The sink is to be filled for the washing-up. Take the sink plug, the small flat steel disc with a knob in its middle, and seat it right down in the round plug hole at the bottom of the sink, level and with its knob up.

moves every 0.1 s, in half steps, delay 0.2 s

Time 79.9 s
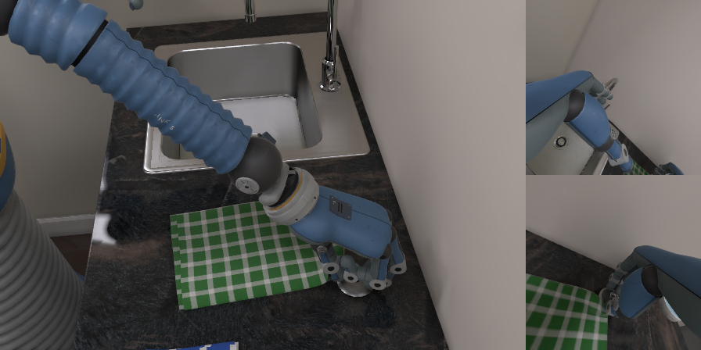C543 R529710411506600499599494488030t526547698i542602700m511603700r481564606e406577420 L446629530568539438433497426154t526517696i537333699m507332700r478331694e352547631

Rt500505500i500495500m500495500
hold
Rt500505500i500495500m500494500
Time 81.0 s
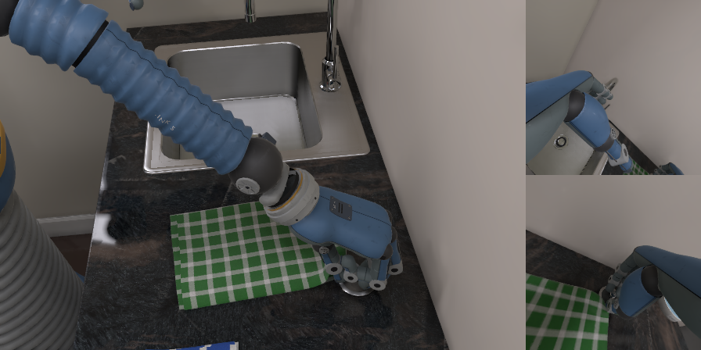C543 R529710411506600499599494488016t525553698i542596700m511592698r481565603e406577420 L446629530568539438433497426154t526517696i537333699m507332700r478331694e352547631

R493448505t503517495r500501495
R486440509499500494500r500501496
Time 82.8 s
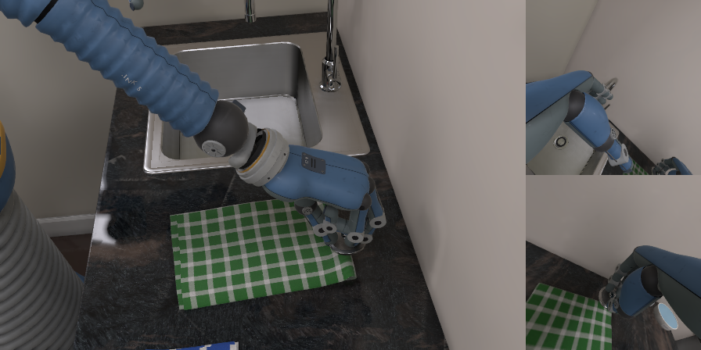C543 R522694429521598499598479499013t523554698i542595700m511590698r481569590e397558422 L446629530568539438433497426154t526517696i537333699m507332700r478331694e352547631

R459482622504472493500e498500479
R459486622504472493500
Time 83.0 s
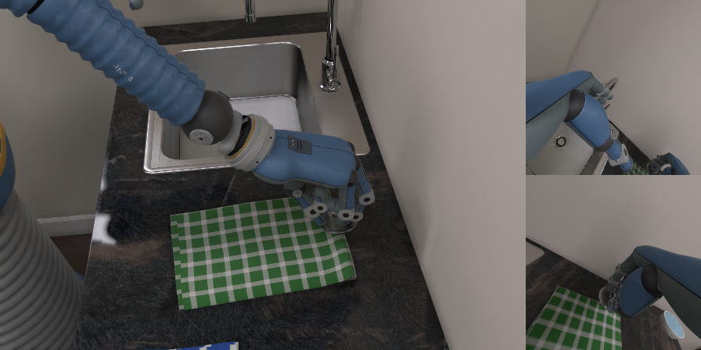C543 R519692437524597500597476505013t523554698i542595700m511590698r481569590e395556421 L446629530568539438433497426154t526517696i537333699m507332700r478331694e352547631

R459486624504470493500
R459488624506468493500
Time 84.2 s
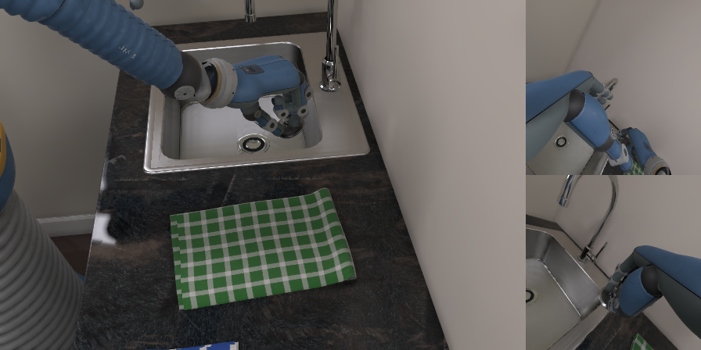C543 R499694504528594518576467556013t523554698i542595700m511590698r481569590e401565419 L446629530568539438433497426154t526517696i537333699m507332700r478331694e352547631

R465576591499464506500
R468590579496464507500
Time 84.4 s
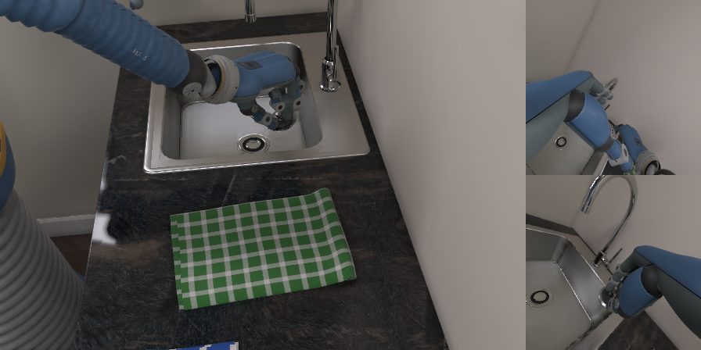C543 R494700516522595520568470567013t523554698i542595700m511590698r481569590e404573419 L446629530568539438433497426154t526517696i537333699m507332700r478331694e352547631

R470600567494466507500
R473608554493470507500
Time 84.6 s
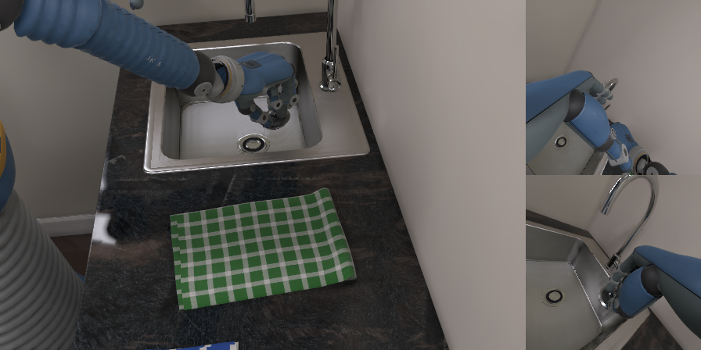C543 R492706522519596520563472573013t523554698i542595700m511590698r481569590e408583419 L446629530568539438433497426154t526517696i537333699m507332700r478331694e352547631

R475612542493472507500
R478606528493476507500
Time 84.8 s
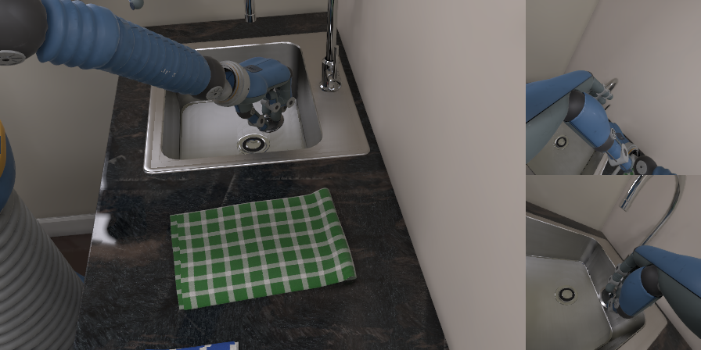C543 R490715529514597519555477580013t523554698i542595700m511590698r481569590e411594420 L446629530568539438433497426154t526517696i537333699m507332700r478331694e352547631

R482592517493482507500
R488566508495488503500
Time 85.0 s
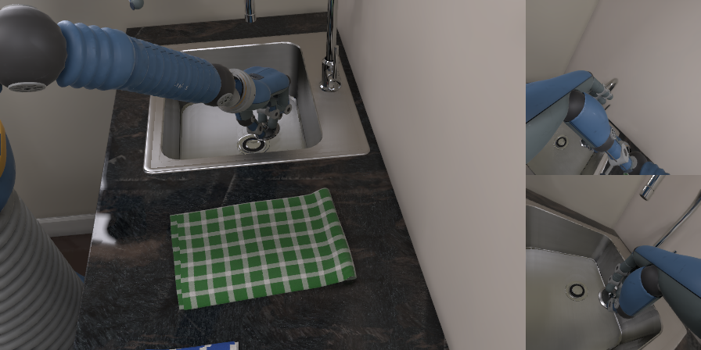C543 R487728533509598515547482587013t523554698i542595700m511590698r481569590e413606421 L446629530568539438433497426154t526517696i537333699m507332700r478331694e352547631

R491542504496494501500
R494518501
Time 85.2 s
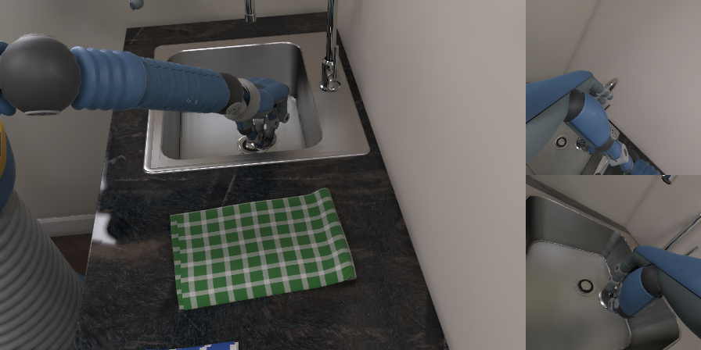C543 R486735534506599513543486589013t523554698i542595700m511590698r481569590e414614423 L446629530568539438433497426154t526517696i537333699m507332700r478331694e352547631

R496504499
hold
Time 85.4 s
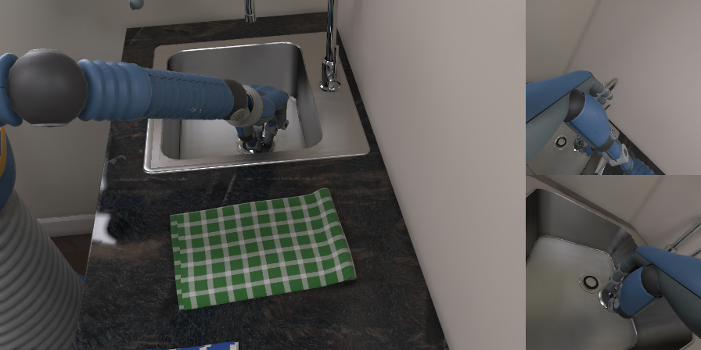C543 R485737534506599512542487590013t523554698i542595700m511590698r481569590e414616424 L446629530568539438433497426154t526517696i537333699m507332700r478331694e352547631

hold
hold
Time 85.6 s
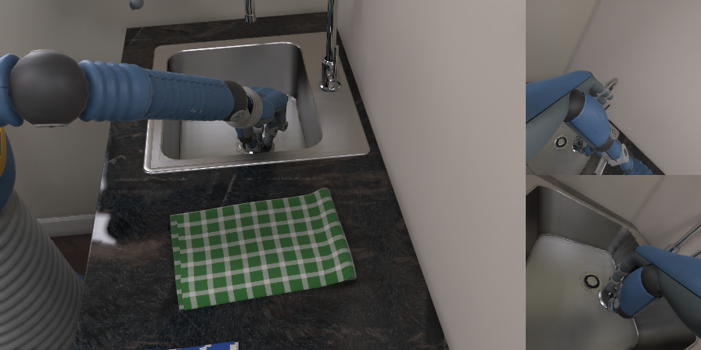C543 R485738534506599512542487590013t523554698i542595700m511590698r481569590e414616424 L446629530568539438433497426154t526517696i537333699m507332700r478331694e352547631

hold
hold
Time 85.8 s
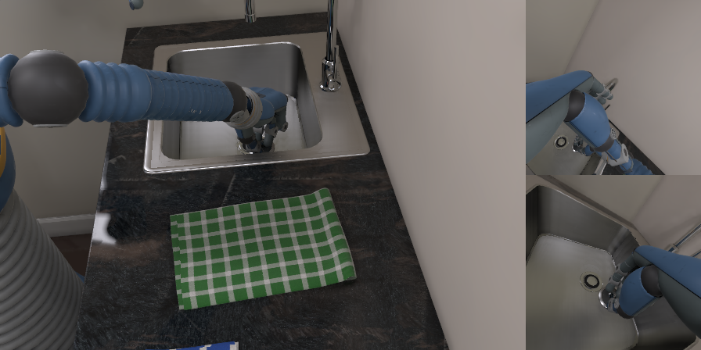C543 R485738534506599512542486590013t523554698i542595700m511590698r481569590e414616424 L446629530568539438433497426154t526517696i537333699m507332700r478331694e352547631

R496496497
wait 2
R493500513
R489504533498500502500
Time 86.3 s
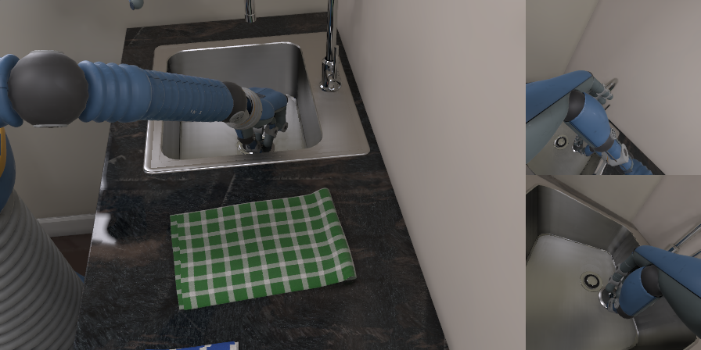C543 R485738534506599512542486590013t523554698i542595700m511590698r481569590e414616424 L446629530568539438433497426154t526517696i537333699m507332700r478331694e352547631

R481514565493500503500
R473518591491500504500
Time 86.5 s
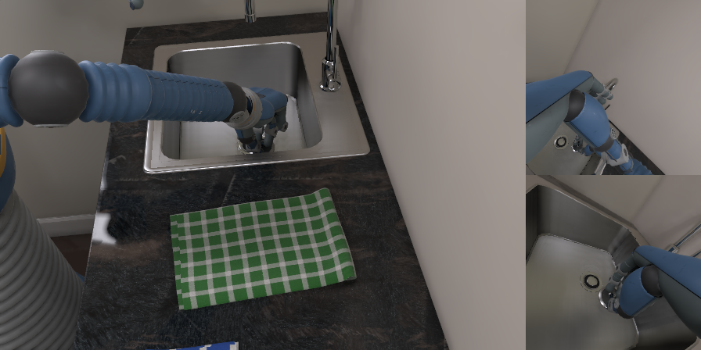C543 R484739537505599512542487590013t523554698i542595700m511590698r481569590e414617426 L446629530568539438433497426154t526517696i537333699m507332700r478331694e352547631

R471522602489500504500
R473524594489500502500
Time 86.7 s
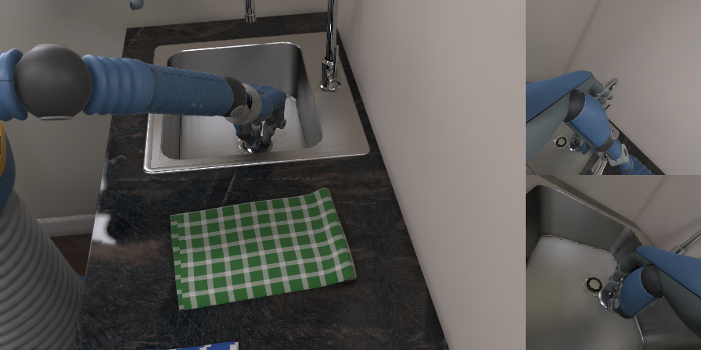C543 R483741544503599510542490590013t523554698i542595700m511590698r481569590e414617435 L446629530568539438433497426154t526517696i537333699m507332700r478331694e352547631

R481528565
R487534532
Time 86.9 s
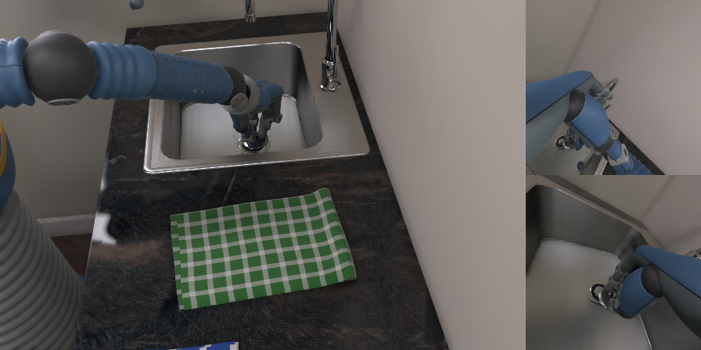C543 R480743552501600506542494590013t523554698i542595700m511590698r481569590e412619446 L446629530568539438433497426154t526517696i537333699m507332700r478331694e352547631

R494536507
R496532497
